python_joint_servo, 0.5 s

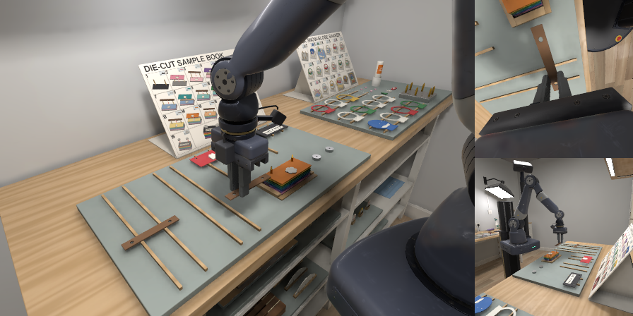R joints -37 32 103 0 44 106, 367 233 95, 0 1 -100, -94 -35 0, 17. Torso joints 499. Base. Camera -64 402 428, 81 -31 -50, -37 -93 -2
arm.servo_j([-0.646, 0.560, 1.801, 0.006, 0.775, 1.855])
arm.gripper.move(0.017)
torso.move(0.499)
base.move(0.000, 0.000, 0.000)

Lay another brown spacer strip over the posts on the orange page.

arm.servo_j([-0.347, 0.582, 1.768, -0.001, 0.782, 1.552])
arm.gripper.move(0.013)
